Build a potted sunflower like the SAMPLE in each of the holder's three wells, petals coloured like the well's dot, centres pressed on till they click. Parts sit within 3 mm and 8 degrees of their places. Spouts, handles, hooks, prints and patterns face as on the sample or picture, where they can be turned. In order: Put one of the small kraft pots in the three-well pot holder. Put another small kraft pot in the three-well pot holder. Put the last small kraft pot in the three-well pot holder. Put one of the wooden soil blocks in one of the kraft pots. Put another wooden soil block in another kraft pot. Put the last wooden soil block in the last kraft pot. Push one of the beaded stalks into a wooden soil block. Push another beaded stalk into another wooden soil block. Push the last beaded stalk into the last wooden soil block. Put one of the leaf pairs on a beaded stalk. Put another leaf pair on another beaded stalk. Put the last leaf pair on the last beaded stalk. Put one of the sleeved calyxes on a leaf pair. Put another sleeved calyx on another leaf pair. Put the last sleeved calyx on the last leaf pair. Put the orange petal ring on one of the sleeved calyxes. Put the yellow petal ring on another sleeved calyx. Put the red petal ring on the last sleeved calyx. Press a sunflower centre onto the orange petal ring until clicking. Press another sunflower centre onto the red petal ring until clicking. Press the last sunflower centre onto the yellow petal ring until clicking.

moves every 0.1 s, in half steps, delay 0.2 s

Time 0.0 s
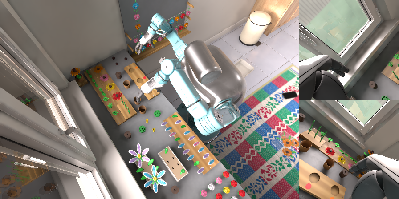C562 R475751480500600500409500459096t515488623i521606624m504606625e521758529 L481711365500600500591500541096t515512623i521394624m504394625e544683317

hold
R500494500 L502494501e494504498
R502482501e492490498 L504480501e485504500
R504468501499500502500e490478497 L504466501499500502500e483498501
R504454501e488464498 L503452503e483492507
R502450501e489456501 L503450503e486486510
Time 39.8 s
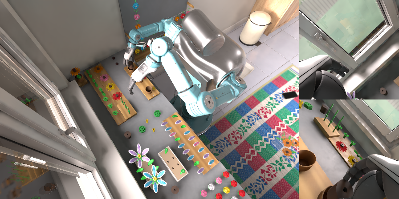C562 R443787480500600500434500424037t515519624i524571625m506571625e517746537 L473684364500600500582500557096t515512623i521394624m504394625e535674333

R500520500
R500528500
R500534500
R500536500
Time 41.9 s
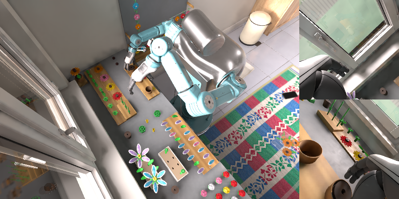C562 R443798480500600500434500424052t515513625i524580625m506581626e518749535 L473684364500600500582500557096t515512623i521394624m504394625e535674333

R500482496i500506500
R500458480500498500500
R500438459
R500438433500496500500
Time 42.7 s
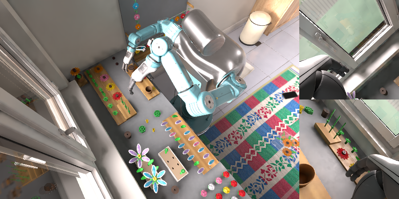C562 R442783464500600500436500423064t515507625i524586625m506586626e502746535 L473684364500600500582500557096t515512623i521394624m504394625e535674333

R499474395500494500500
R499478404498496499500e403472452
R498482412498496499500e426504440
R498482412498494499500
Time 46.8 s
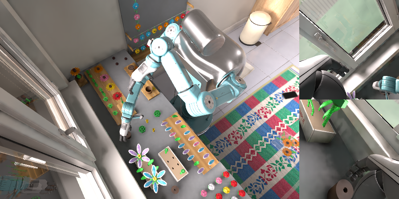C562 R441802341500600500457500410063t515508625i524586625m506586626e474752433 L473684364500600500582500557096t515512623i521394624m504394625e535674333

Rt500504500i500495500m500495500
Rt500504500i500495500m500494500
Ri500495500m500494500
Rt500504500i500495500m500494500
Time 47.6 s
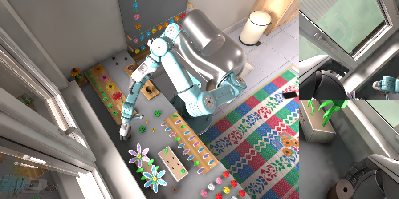C562 R441802341500600500457500410040t515517625i524573625m506572626e474752433 L473684364500600500582500557096t515512623i521394624m504394625e535674333

Rt500504500i500499500m500498499
Rt501510498i500498499m500496498
Rt501515498i499496499m500494498
R500498500t501514498i499494499m500493498
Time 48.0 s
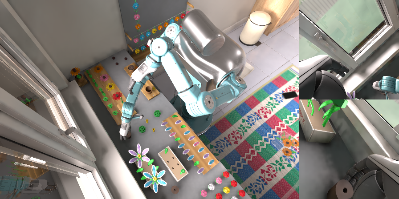C562 R441802341500600500457500410038t515518625i524571626m506570625e474752433 L473684364500600500582500557096t515512623i521394624m504394625e535674333

R500480500t501514498i499492499m500492498
R500458500
R500434500499498502500
R500416500500494500500i499493498e474472504
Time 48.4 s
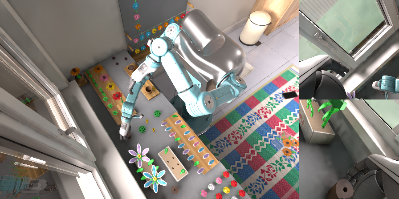C562 R441798341500600500457500410036t515519624i524571626m507570625e473751433 L473684364500600500582500557096t515512623i521394624m504394625e535674333

R500400500500492500500
R501394503500492500500
R504396517500490500500
R506402533501488498500
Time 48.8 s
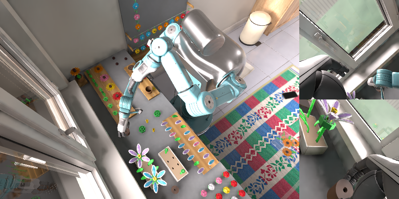C562 R442778342500600499461499408036t515519625i524570625m507570625e467745434 L473684364500600500582500557096t515512623i521394624m504394625e535674333

R509422560503488499500
R514446584502488501500
R516472600500488500500
R517492607501486498500
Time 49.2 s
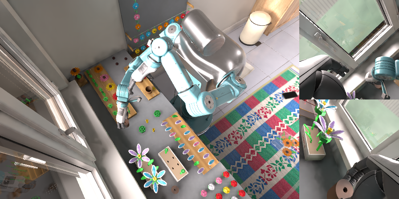C562 R444761354499600500469499405036t515519625i524570625m507570625e461743442 L473684364500600500582500557096t515512623i521394624m504394625e535674332

R518506610501486498500
R518512610501486498500
R518512610501486498500
R517514607503486499500
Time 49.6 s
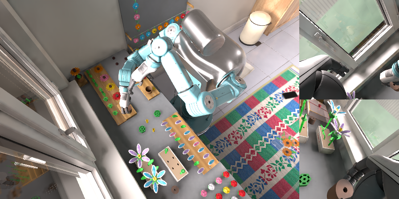C562 R447760376499600499479499402036t515519625i524570625m507570625e458749462 L473684364500600500582500557096t515512623i521394624m504394625e535674332

R517514607503484499500
R519514608501484498500e512496616
R518514610501486498500e521488620
R517514609501488498500
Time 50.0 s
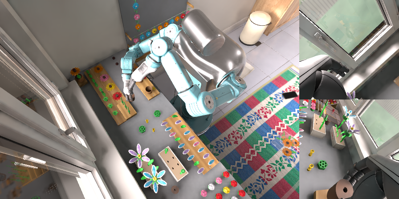C562 R451763399499600499490499401036t515519625i524570625m507570625e460751485 L473684364500600500582500557096t515512623i521394624m504394625e535674332

R517512609501488498500
R518514606501488498500
R516512591501490498500
R514512580502492501500e539432593
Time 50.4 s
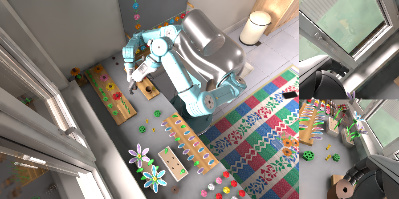C562 R455766422500600499499499400036t515519625i524570625m507570625e468744511 L473684364500600500582500557096t515512623i521394624m504394625e535674332

R511512572502492501500e539424582
R511516566501492498500e549462560
R513522562501494498500e561524535
R511532566e576556526
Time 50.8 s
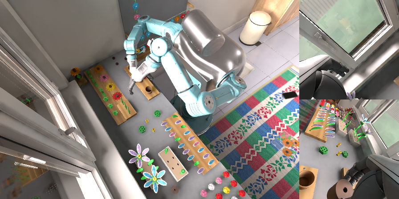C562 R458768438500600499505499400036t515519625i524570625m507570625e477732529 L473684364500600500582500557096t515512623i521394624m504394625e535674333

R509550567502498501500e585558521
R509570565502496501500
R509572545
R504558521
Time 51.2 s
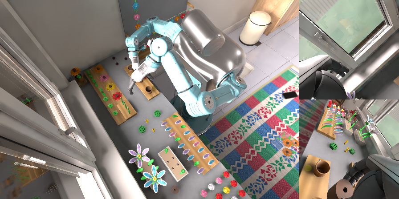C562 R460779451500600499508499400036t515518625i524570625m507570625e495744533 L473684364500600500582500557096t515512623i521394624m504394625e535674332

R499534506
hold
R502502501
hold
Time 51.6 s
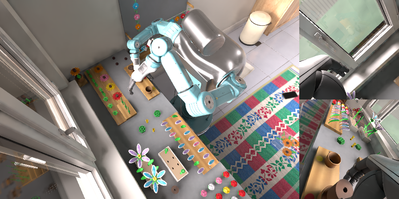C562 R460787454500600500508500400036t515518625i524570625m507570625e499746533 L473684364500600500582500557096t515512623i521394624m504394625e535674332

hold
R501504498504500500500
R501508498506502501500
R501518498506502501500
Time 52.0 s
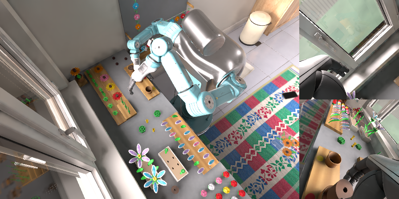C562 R461787454500600501508501400036t515518625i524570625m507570625e499746533 L473684364500600500582500557096t515512623i521394624m504394625e535674332

R501526498
R500534500
R500538500
R500534500
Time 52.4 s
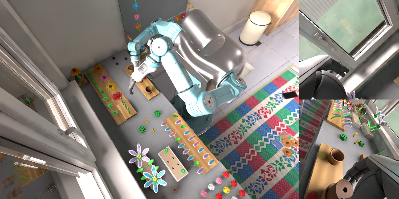C562 R461792454499600504507504400036t515518625i524570625m507570625e499747533 L473684364500600500582500557096t515512623i521394624m504394625e535674333

R500526500
R502514501
hold
hold
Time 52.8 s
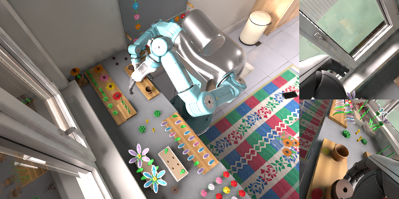C562 R461798454499600504507504400036t515518625i524570625m507570625e500748532 L473684364500600500582500557096t515512623i521394624m504394625e535674333

Rt500508499i500496499m500497499
R500500500t500501500i500499500m500499500
Rt500499500i500501500m500501500
Rt500499500i500502500m500502500
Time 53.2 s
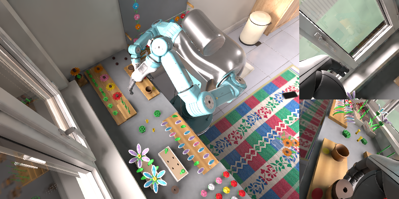C562 R461798454499600504507504400038t515518625i524571625m507570625e500748532 L473684364500600500582500557096t515512623i521394624m504394625e535674332

Rt500499500i500503500m500503500
Rt500498500i500503500m500503500
Rt500494500i500507500m500510500
Rt500497500m500511500
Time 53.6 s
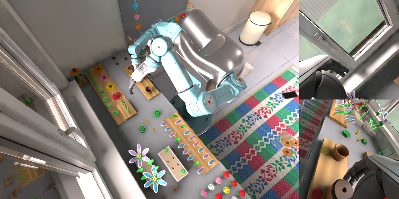C562 R461798454499600504507504400042t515516625i524574625m507572625e500748532 L473684364500600500582500557096t515512623i521394624m504394625e535674332

Rm500508500
Rm500501500
hold
Rt500501500m500498500 Li501500500m501500500
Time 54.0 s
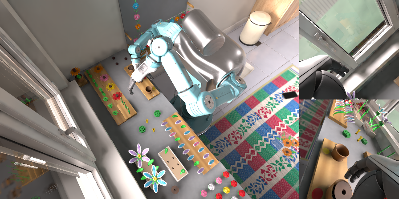C562 R461798454499600504507504400052t515513625i524580625m507581625e500748532 L473684364500600500582500557096t515512623i522395624m505394625e535674332

Li502500500
Li502500500m502500500
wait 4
R500492500 L510512482500502500500t500498501i501506501m500503500e516504477
R498480499 L522526464t500492501i501511501m500508500e535506454
R494462493500510500500 L533540442500504500500t500488501i500514500m500512500e556506435
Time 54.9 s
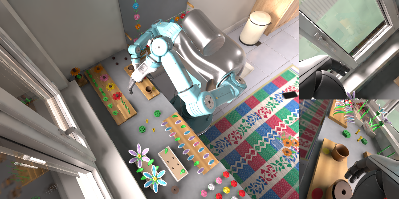C562 R461797454499600504507504400052t515513625i524580625m507581625e500748532 L474685363500600500583500556096t515512623i524396625m506394625e536674331

R488446488500520500500 L541550428500508500500t500487501i500512500m500512500e579506423
R477440482497528501500 L546556422500510500500i500505500m500512500e592510422
R471446477497532501500 L547558420500510500500i500504500m500505500e587528428
R473460477500530500500 L544556421501510498500t500497498i500502500m500504500e579544436
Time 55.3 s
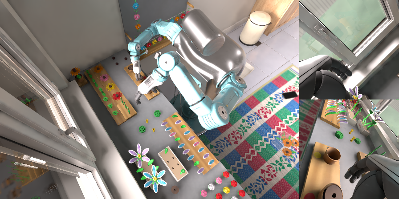C562 R458787452500600503494503400052t515513625i524580625m507581625e498747532 L482695349500600499585501552071t515497626i524412625m506409625e552676316

R477472482500526500500 L544556421501512498500t500501500i500504500m500503500e578550444
R481476483498522499500 L544556421500512500500t500488500i499508500m500509499
R481478483497520501500 L547558420500512500500t500497500i500499500m500501500
R477480482499520502500 L544558421500512500500t500491500i500502500m500503500
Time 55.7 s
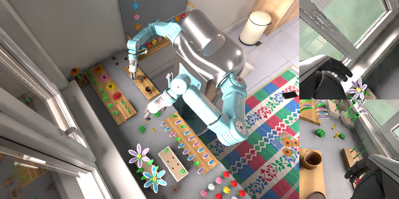C562 R453780448500600502475502403052t515513625i524580625m507581625e492747530 L492707332500600500590500545062t515494625i524417625m506416625e569686303

R477482482500522500500 L544556421500514500500t500503499i500496500m500496500
R479482482500522500500 L545556419501514498500m500497500
R477480482497522501500 L547556420501514498500i500497500
R467474475497528501500 L546558422500514500500
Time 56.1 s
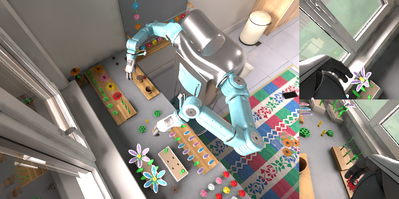C562 R448776444500600502460502409052t515513625i524580625m507581625e487746528 L502719315500600500594500535061t515491624i523415625m506415625e587698298

R459468468500534500500 L544558421500514500500
R455464463500532500500 L545556419500514500500
R455464463497528501500 L545556419500514500500
R461468468497518501500 L544558421500512500500
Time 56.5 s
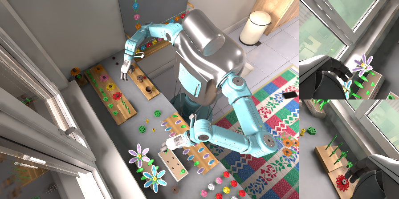C562 R440769437500600501441501420052t515513625i524580625m507581625e477745521 L511732298500600500597500525064t515492624i523414625m506414625e604705298

R470474474 L544558423500512500500
R483486484 L541562424498512499500
R494494493500500500500 L537566424498512499500
L529574427500510500500
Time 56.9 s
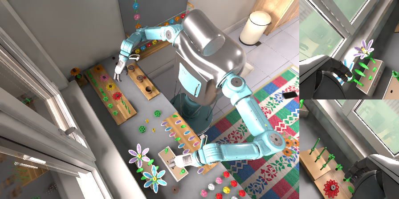C562 R434764432500600500434500425052t515513625i524580625m507581625e470746513 L521744282500600500599500516064t515492624i523414625m506414625e613709301

L518582432500508500500
R500502500 L505588441498508499500
L492592451497508501500
L480596461e458526491
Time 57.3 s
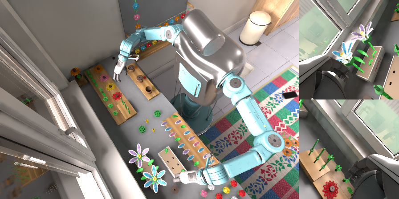C562 R434764432500600500434500425052t515513625i524580625m507581625e470746513 L525761267500600501600500510064t515492624i523414625m506414625e612713300

L471598470
L465596474
L466594477
L473576482
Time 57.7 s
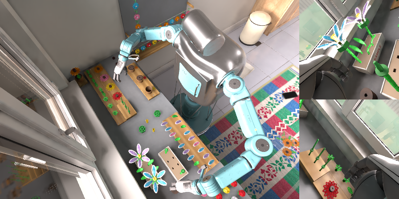C562 R434764432500600500434500425052t515513625i524580625m507581625e470746513 L519782260500600500600500508064t515492624i523414625m506414625e601720299

L481554488
L490528493
hold
hold
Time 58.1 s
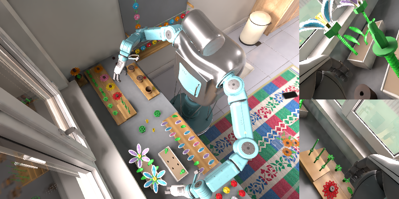C562 R434764432500600500434500425052t515513625i524580625m507581625e470746513 L515794257500600500600500508064t515492624i523414625m506414625e593726299

hold
hold
L499516502
L498530504
L499536502
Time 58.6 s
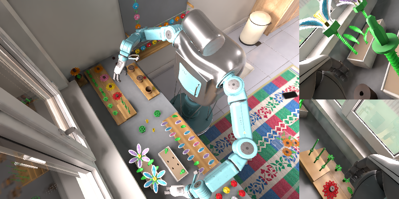C562 R434764432500600500434500425052t515513625i524580625m507581625e470746513 L515795257500600500600500508064t515492624i523414625m506414625e592727299

L500530500
L501520503
hold
L500500500
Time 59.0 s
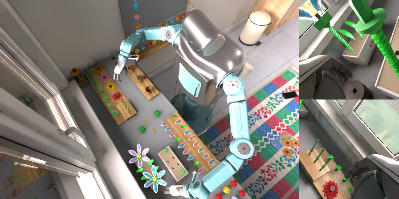C562 R434764432500600500434500425052t515513625i524580625m507581625e470746513 L515802258500600500600500508064t515492624i523414625m506414625e591730300

L501500498501500498500
hold
hold
Lt500496500i500503500m500503500
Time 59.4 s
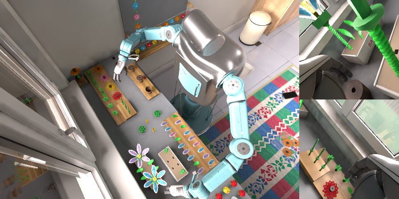C562 R434764432500600500434500425052t515513625i524580625m507581625e470746513 L515802258500600500600500508064t515492624i523414625m506414625e590730300

Lt500493500i500505500m500505500
Li500505500m500505500
Lt500495500i500505500m500505500
Lt500496500i500505500m500505500
Lt500496500i500505500m500505500
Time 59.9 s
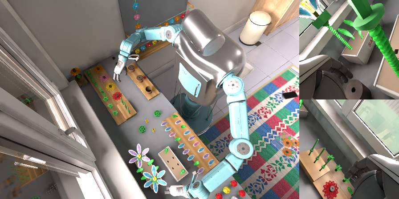C562 R434764432500600500434500425052t515513625i524580625m507581625e470746513 L515802258501600500600499508053t515486624i523419625m506418625e590730300

Li500505500m500505500
Lt500497500i500505500m500505500
Lt500497500i500505500m500505500
Lt500496500i500502500m500505500
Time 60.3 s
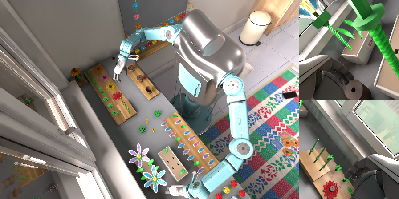C562 R434764432500600500434500425052t515513625i524580625m507581625e470746513 L515802258501600500600499508043t516482624i523425625m506425625e590730300

Lt499500500m501500500
Lt500495499i500503499m500501499
Lt501490499i500505499m500504499
Lt501486498i500506499m500506498
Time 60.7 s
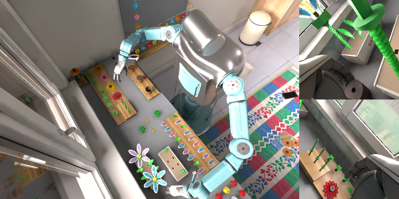C562 R434764432500600500434500425052t515513625i524580625m507581625e470746513 L515802258501600500600499508040t515482624i524427625m507427625e590730300

L500496500t501487498i499506499
L500480500t501487498i499508499m500507498
L500460500e512474492
L498434499e520462493
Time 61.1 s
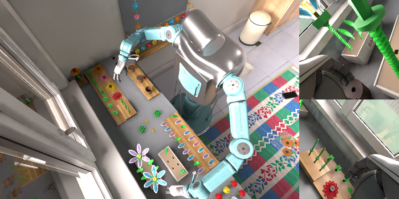C562 R434764432500600500434500425052t515513625i524580625m507581625e470746513 L515800258501600500600499508038t515480624i524428625m507428625e591729300

L498412499500502500500e522460494
L500396500500506500500e520458493
L500390500500506500500e516458494
L500388500500506500500e510460496
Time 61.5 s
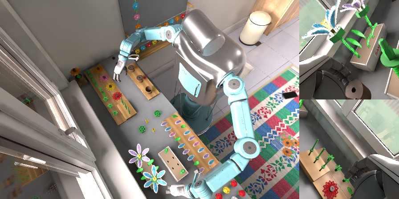C562 R434764432500600500434500425052t515513625i524580625m507581625e470746513 L515783258500600500600500506037t515481624i524428625m507429625e595721298

L500386500502506501500e503462497
L499388502502506501500
L498390504500506500500
L497392516500508500500
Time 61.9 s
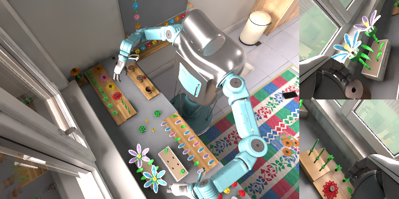C562 R434764432500600500434500425052t515513625i524580625m507581625e470746513 L515759258500600500600500502037t515481624i524428625m507429625e596713297

L493400536500508500500
L485428565500508500500
L480456589500508500500
L478484604501510498500e521490502
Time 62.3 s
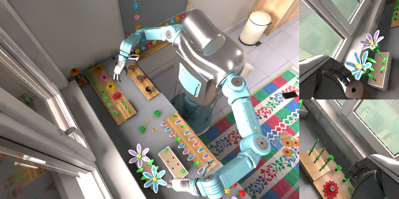C562 R434764432500600500434500425052t515513625i524580625m507581625e470746513 L513739266500600500600500496037t515481624i524428625m507429625e597707297

L476504607501510498500
L475518609502508501500t502486498m499505499
L475522609502508501500
L478524608502510501500
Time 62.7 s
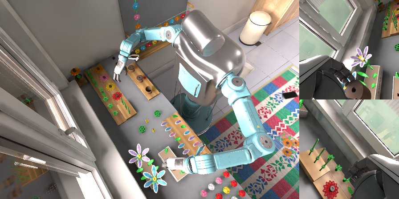C562 R434764432500600500434500425052t515513625i524580625m507581625e470746513 L508738288500600499599499490037t515481624i524428625m506429625e600707298

L476524607502510501500
L476524607502510501500
L476522607500510500500e468500497
L478522608500510500500e457498499
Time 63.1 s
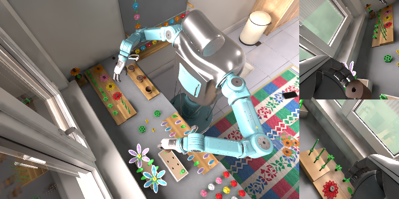C562 R434764432500600500434500425052t515513625i524580625m507581625e470746513 L503743311500600500599500483037t516480625i524428626m506429625e597708297

L478522608502510501500e452502499
L478526608503510499500
L476524607500510500500
L476522607500510500500
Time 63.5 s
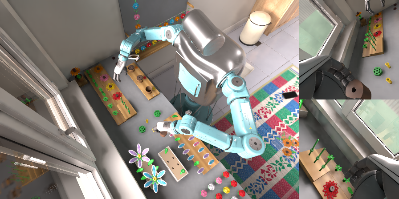C562 R434764432500600500434500425052t515513625i524580625m507581625e470746513 L499748334500600500597500476037t516480625i524428626m506429625e586709297

L477522605500508500500
L477524605502508501500
L476524607502508501500e413508526
L478524608500508500500
